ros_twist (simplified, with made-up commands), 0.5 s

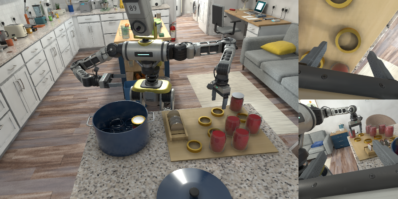R 298 -91 1129, -16 99 0, 99 16 1, 104. L 261 470 998, 0 0 -100, -85 -52 0, 91. Base. Camera 1315 364 1664, -82 -24 -53, -24 97 -7

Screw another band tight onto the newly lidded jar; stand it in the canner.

right_twist: {linear: {x: 0.000, y: 0.000, z: 0.000}, angular: {x: 0.00, y: 0.00, z: 0.00}}
right_gripper: {position: 0.104}
left_twist: {linear: {x: 0.000, y: 0.000, z: -0.110}, angular: {x: 0.00, y: 0.00, z: 0.00}}
left_gripper: {position: 0.091}
cmd_vel: {linear: {x: 0.000, y: 0.000}, angular: {z: 0.000}}
